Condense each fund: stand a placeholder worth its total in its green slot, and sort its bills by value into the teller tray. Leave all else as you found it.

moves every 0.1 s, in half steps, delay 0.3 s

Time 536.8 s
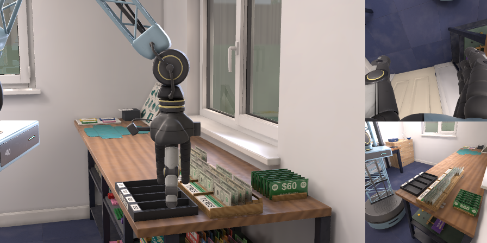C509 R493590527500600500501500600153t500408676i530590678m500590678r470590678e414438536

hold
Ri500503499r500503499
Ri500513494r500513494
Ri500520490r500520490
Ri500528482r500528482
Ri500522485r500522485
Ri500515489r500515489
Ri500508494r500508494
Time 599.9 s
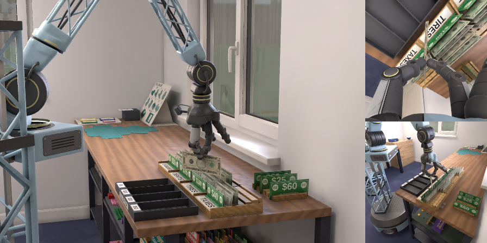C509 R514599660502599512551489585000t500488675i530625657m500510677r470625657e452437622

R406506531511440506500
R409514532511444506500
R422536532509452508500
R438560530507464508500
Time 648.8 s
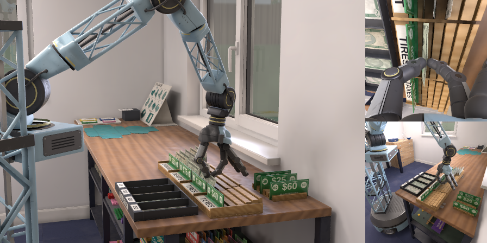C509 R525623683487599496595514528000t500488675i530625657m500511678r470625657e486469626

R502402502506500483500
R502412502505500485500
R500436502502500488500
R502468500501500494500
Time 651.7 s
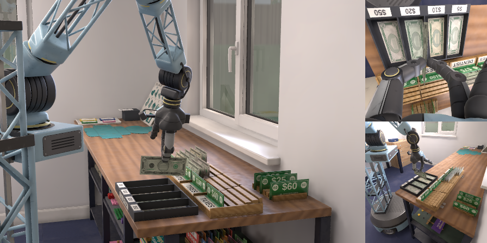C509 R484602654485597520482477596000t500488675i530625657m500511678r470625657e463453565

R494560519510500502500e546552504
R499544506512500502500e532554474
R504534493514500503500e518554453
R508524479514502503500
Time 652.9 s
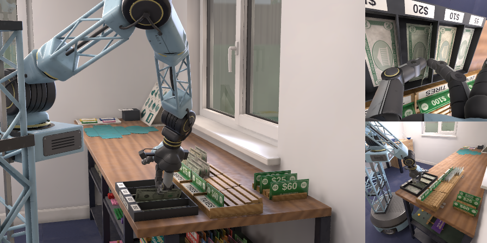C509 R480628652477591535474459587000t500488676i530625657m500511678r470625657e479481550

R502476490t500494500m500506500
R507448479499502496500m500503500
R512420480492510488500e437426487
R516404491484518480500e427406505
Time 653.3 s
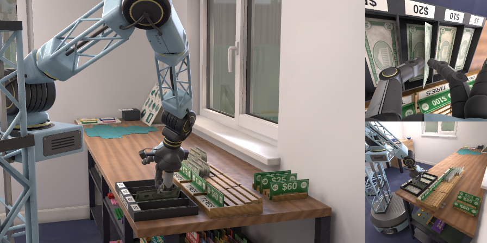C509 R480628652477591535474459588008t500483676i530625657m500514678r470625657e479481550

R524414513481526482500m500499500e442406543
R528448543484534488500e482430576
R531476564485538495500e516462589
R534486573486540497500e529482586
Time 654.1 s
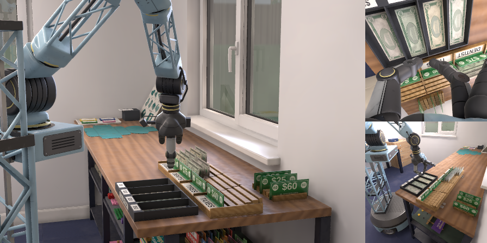C509 R490605660499598521501479598013t500480676i530625657m500517678r470625657e468457565

R540500590489550506500e565560569
R542500593489550506500e550542590
R543500595488552508500e538530608
R544500599488554508500e531530613
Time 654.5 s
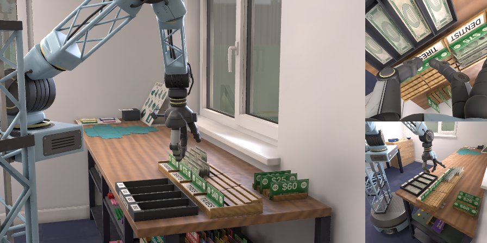C509 R499604677503599510535489593013t500480676i530625657m500516678r470625657e481466579

R549500606488558510500e529540614
R554500614489562512500e529552616
R552508611491560514500e525560612
R550522603493556513500e524568601
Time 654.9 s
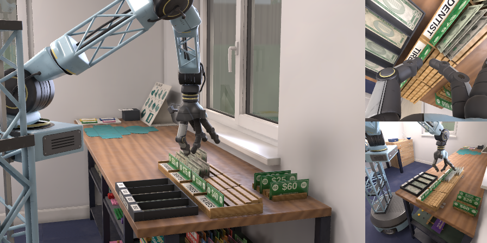C509 R510604700499600499572501569013t500480676i530625657m500516678r470625657e493477607

R536542571496540507500
R520558533500518502500
R513556507
R516540503
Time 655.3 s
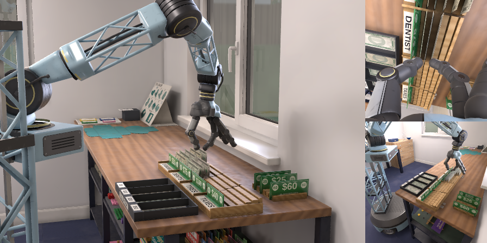C509 R521607723487599495594514532013t500480676i530625657m500516678r470625657e498491628

R516530503e509526504
R510526502
R504520499500500500500
hold
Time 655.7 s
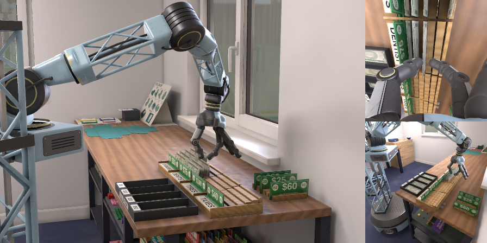C509 R524617726487599496595514528013t500480676i530625657m500516678r470625657e500498631

hold
hold
hold
Rt500503500m500497500
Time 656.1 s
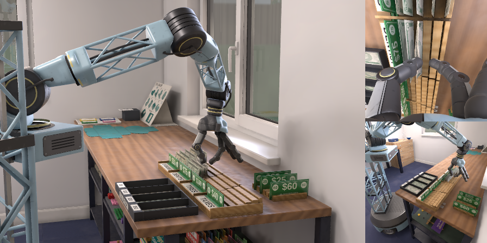C509 R525621726486599496595514528013t500481676i530625657m500516678r470625657e501499631

Rt500505500
Rt500505500m500497500
Rt500506500m500496500
Rt500505499m500496499
Rm500496499
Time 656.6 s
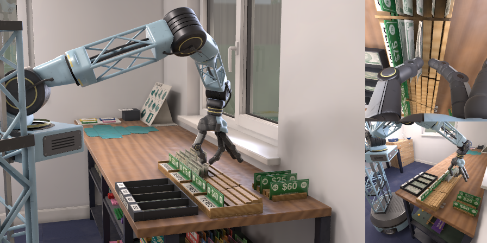C509 R525620726486599496595514528008t500483676i530625657m500514678r470625657e501499631

Rm500497499
hold
Rm500498500
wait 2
R500476500500500498500
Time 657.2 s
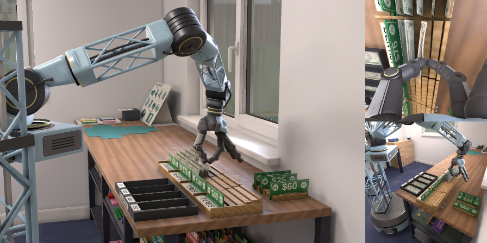C509 R525620726486599496595514528000t500488675i530625657m500510677r470625657e501499631

R500450502501500496500
R500422502504500489500e481442486
R499412504506500483500e472428478
R502420502506500483500
R498442502504500489500
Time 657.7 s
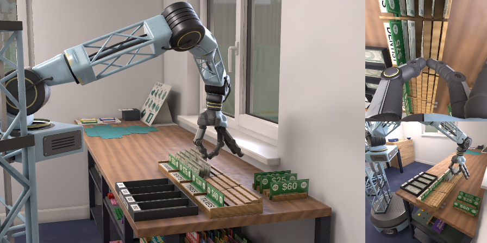C509 R525614726489599497595512528000t500488675i530625657m500509677r470625657e500495631

R500470502501500494500
hold
hold
hold
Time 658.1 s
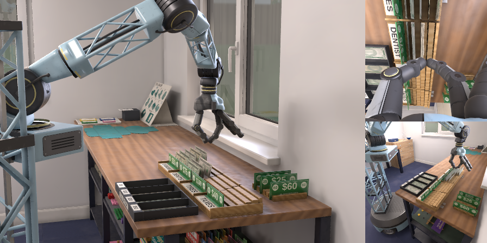C509 R525598727500600500596500528000t500488675i530625657m500509677r470625657e493480627

R488500471502486498500
R476500442505472497500e497476436
R466498409507460495500e494468405
R461500396507452495500e486464391
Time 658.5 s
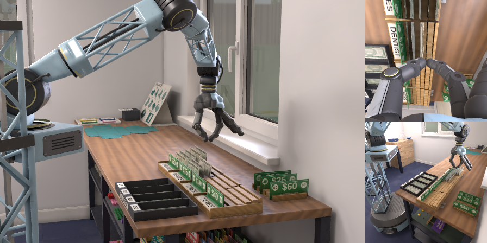C509 R525599725500600500595500532000t500488675i530625657m500509677r470625657e493479625

R456500389507448495500e464444400
R455500386507446495500e443422422
R455502386509446498500e432416436
R458502389508448500500e431426440
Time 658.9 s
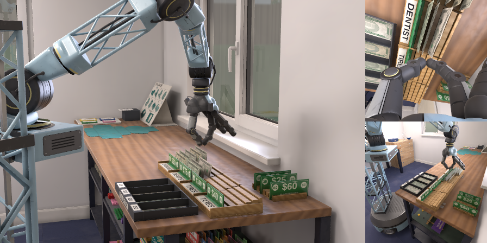C509 R518599707503600505582494557000t500488675i530625657m500509677r470625657e491473609

R462502392508450502500e437442442
R463502396506452501500e445456441
R464500400506454501500e452466439
R465502403508456502500e456474438
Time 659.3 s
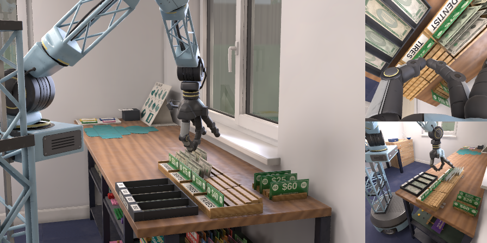C509 R507599681501599514549488586000t500488675i530625657m500509677r470625657e473454591

R467502405507456504500e460482436
R469502406505456503500e462488437
R468504407505456503500e463492441
R466504407505458505500e464494447
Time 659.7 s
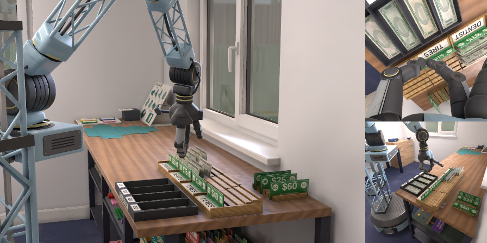C509 R499599662496598518522483596000t500488675i530625657m500509677r470625657e465448582

R467514413505458505500e475498456
R466538419505458505500e500520451
R472562439505464505500e530544453
R483580476503480503500e555554481
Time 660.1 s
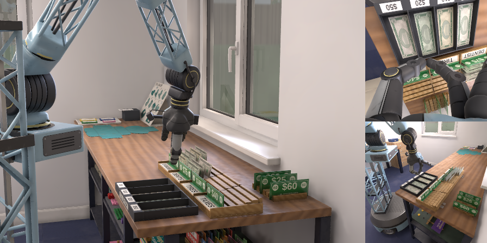C509 R491600643488597520491478597000t500488675i530625657m500509677r470625657e456446569

R490584508503494503500
R492572521505500503500
R495556515510500502500
R500542502512500502500
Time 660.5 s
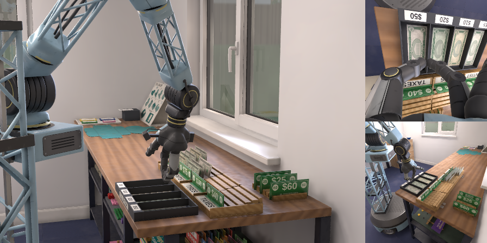C509 R486614633481596522471474592000t500488675i530625657m500509677r470625657e461453560

R504534489514502503500
R510524473516502503500
R511514470514500503500
R506506481
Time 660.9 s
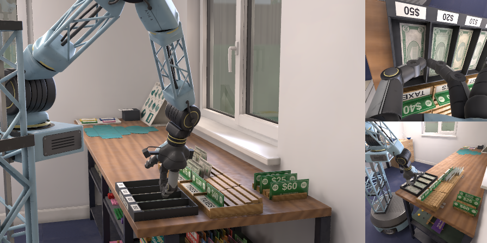C509 R485626635478593530473465590000t500488675i530625657m500509677r470625657e472468553

hold
hold
hold
R500468500t500495501m500505501
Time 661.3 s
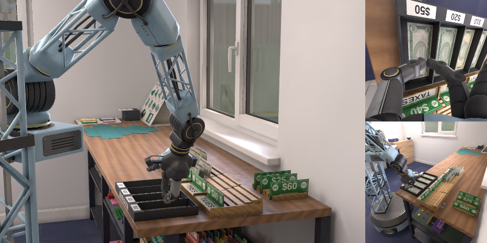C509 R487628631477591535473459587000t500488675i530625657m500509677r470625657e470475543

R500434502500502502500t500493501m500507501
R501408506498504500500
R506404520496510499500m500504500
R514430548492522498500
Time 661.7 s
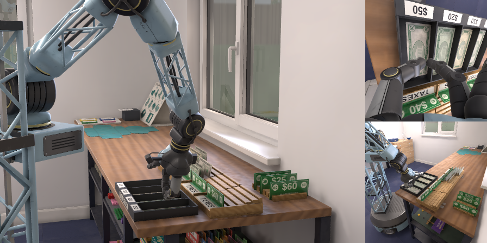C509 R487622631477591535474459587004t500485675i530625657m500513678r470625657e466470543

R524466572490534498500e504452577
R529488586488540498500e523470583
R528492581488540498500e527476585
R526494579488538498500e525476593
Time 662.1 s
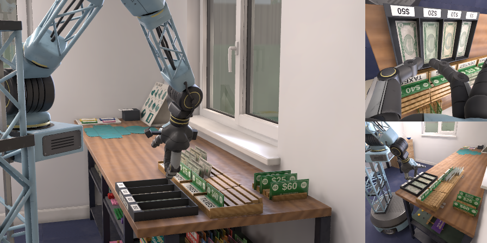C509 R489608638482593534484464592012t500481676i530625657m500516678r470625657e459459549

R526498579486536497500e524480599
R526500581486536497500e522486599
R528498581488538499500e523490595
R526498579488538499500e524498591
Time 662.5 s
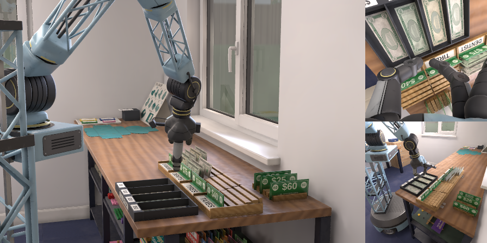C509 R497607657494596527514474596012t500481676i530625657m500517678r470625657e466452573

R529498584485540501500e529510586
R532498593485544503500e538528580
R537498598485546505500e548542572
R537498598485546505500e549548576
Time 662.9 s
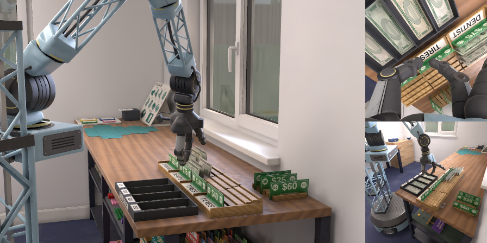C509 R503606674500598518541484590012t500481676i530624657m500517678r470625657e472452592

R537498598484546507500e538542590
R537498604484548509500e531542603
R542498611485552511500e530550611
R545504616485554511500e529562613
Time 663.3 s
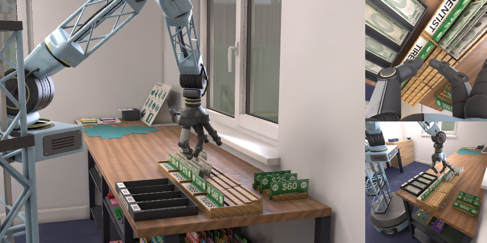C509 R511606694499600506569496572012t500481676i530625657m500517678r470625657e482462608

R546512612487552514500e528574608
R537526594489544512500e526576591
R523548554495526505500e521562557
R512560521500510500500
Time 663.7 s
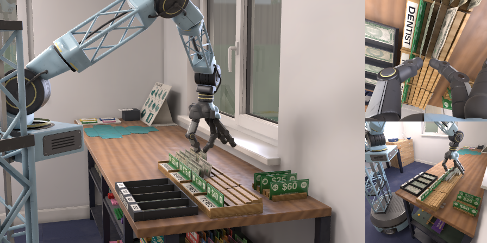C509 R521607718490599497591511540012t500481676i530625657m500517678r470625657e489475632

R511552506
R512538502
R508530502
R504524501
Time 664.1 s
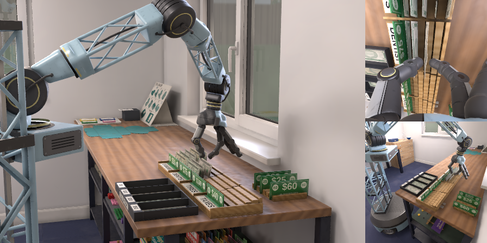C509 R525616726486599496595515528012t500481676i530625657m500517678r470625657e493485640

R502512500500500500500
R500504498
hold
hold
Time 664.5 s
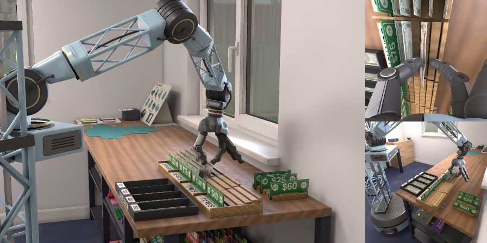C509 R526622727487599496595514528012t500481676i530625657m500517678r470625657e494490642

Rt500506500m500496500
hold
Rt500506499
Rt500505499m500495499
Rm500495499
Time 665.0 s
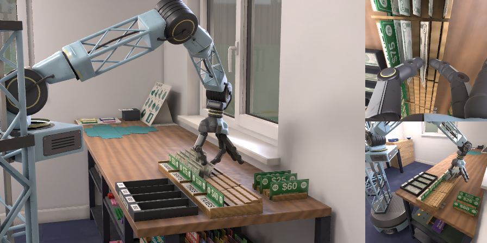C509 R526622726486599496595514528011t500482676i530625657m500516678r470625657e494490642

hold
hold
hold
hold
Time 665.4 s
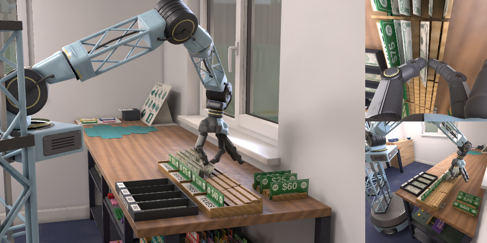C509 R526622726486599496595514528000t500488675i530625657m500510678r470625657e494490642

R500474500500500498500
R498448500501500496500e487464485
R496420499504500489500e474438478
R496410501506500483500e459420479
R493418503505500485500
R494440501502500488500
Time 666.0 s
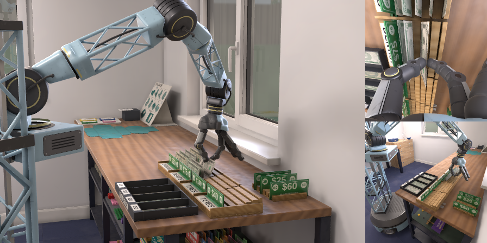C509 R526617726488599496595513528000t500488675i530625657m500510678r470625657e493486641

R500470498501500494500
hold
R500500500
hold
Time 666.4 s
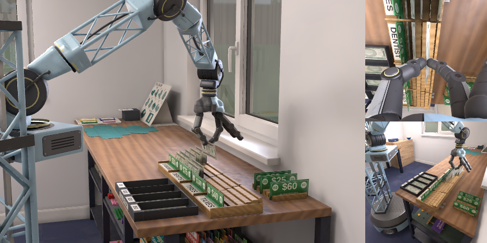C509 R525601726499600500596501528000t500488675i530625657m500510678r470625657e485471637

hold
hold
hold
hold
hold
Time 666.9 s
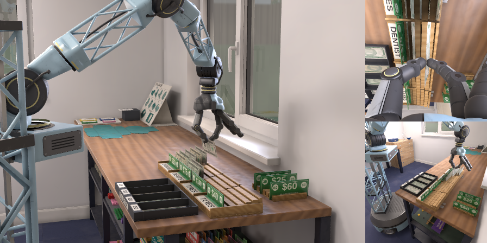C509 R525599726500600500596500528000t500488675i530625657m500510678r470625657e484470637

R489500473502486498500
R476500442503472495500
R466496409506460493500e487456416
R459496395507452495500e485454397
R457500387509446498500e466442409
R455500384509446498500e445430431
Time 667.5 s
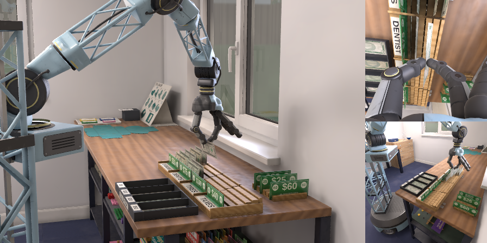C509 R523600721501600501593498538000t500488675i530625657m500510678r470625657e483467632

R456500390509448498500e440434444
R461500394508452500500e446448446
R464500398506454499500e454460445
R465500403506456501500e461468443
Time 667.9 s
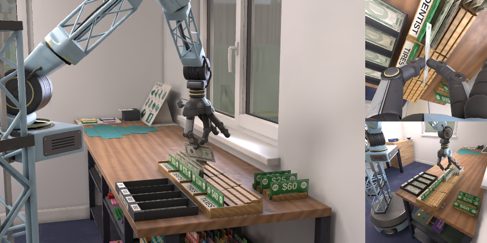C509 R514600698503600508572492569000t500488675i530624657m500510678r470625657e475454614

R467500405506456501500e467476442
R468502407506458501500e470482438
R468500409505458503500e472486439
R468500411507458504500e474488441
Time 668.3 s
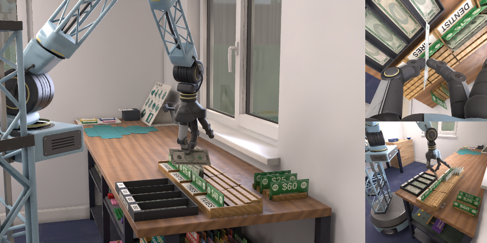C509 R505599676501599514544487589000t500488675i530625657m500510678r470625657e464444603

R468502409507458504500e473490445
R468502409505456503500e474492450
R468506409505456505500e479496457
R467526413505456505500e497510456
